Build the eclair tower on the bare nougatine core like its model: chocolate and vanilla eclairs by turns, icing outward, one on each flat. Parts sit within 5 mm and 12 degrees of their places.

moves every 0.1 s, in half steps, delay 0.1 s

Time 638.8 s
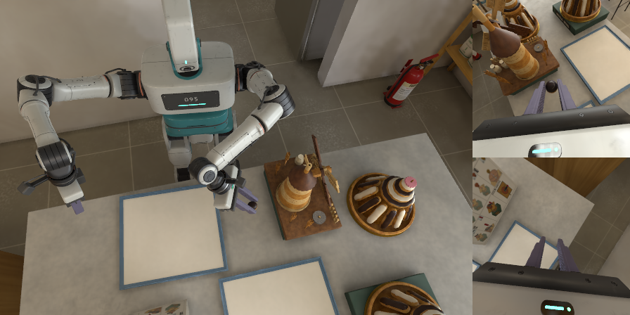C564 R382727317479597485442500582032e357679389 L525736321556582489482500402031e538678383

L595408499501502498500
L596410502
L598414505
L601416509
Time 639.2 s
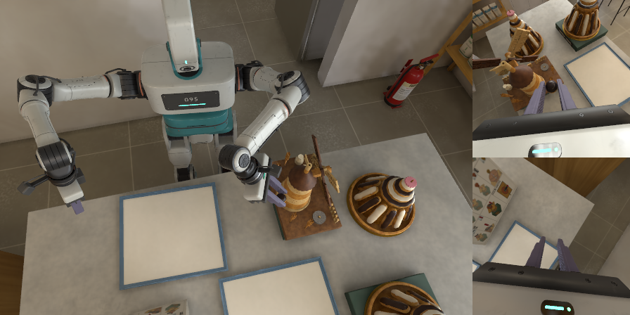C564 R382727317479597485442500582032e357679389 L546716321556582489481500402031e548673391

L605422514
L608428520
L612438525498502499500
L617452530
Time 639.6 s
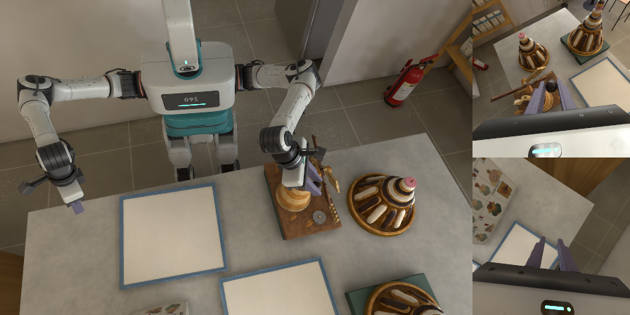C564 R382727317479597485442500582032e357679389 L570701325556582489480500402031e557671399

L622470533e550500545
L623488535
L623512535499502497500
L621534534
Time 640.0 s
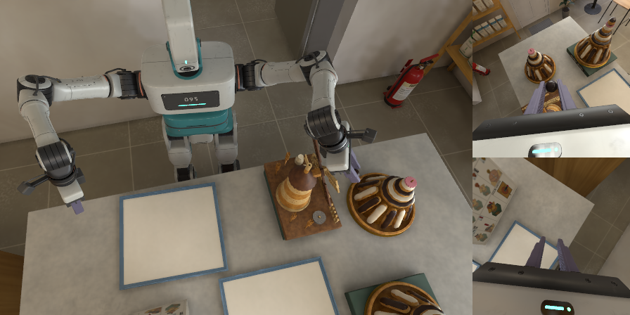C564 R382727317479597485442500582032e357679389 L597698333556582488480500402031e570673409

L616550534501502498500
L611560531
L607568526500502500500
L602574523
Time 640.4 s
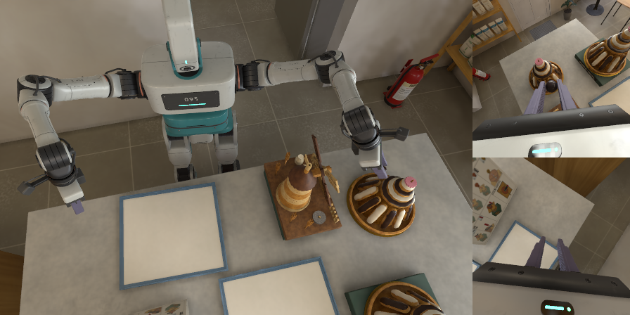C564 R382727317479597485442500582032e357679389 L622711339556582487478500402031e583683418

L600578522500502500500
L595574520500502500500e539564520
L582562517e530556512
L568548514
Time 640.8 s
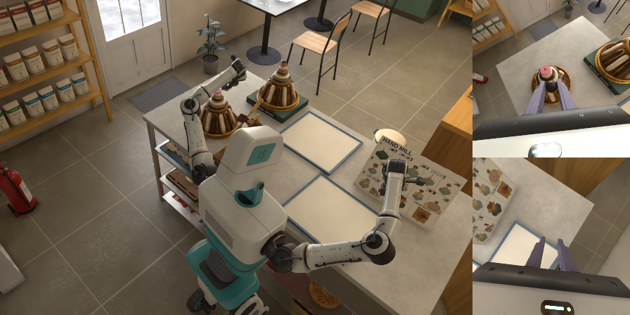C546 R665788450524597491464500407032e619741390 L499788653480582553594500534031e462757567

L467530537
L479518524
L491506513
L497502504
